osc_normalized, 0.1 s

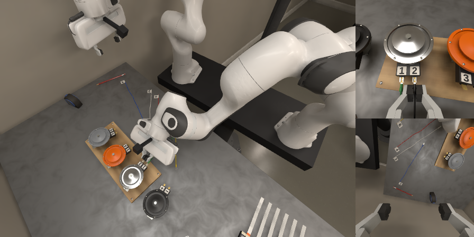R 459 -390 332, 3 7 -100, 99 16 4, 80. L 635 -98 47, 74 1 -67, 2 -100 0, 4. Camera 733 157 706, -41 -35 -84, -62 78 -2

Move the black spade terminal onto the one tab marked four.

[0.000, 0.000, 0.000, 0.000, 0.000, 0.000, -1.00, -0.013, -0.004, 0.000, 0.000, 0.000, 0.000, 0.99]
